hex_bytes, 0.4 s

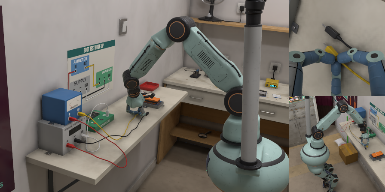R 16 631 1538, 20 87 45, -34 49 -80, 5, tips 0 -12 130, 10 4 131, -8 3 132. Base. Camera 644, 2 33 95, 100 -7 0

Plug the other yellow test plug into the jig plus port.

8007E07C3800800800FFF8007FD80E8148108197F0805811800800800
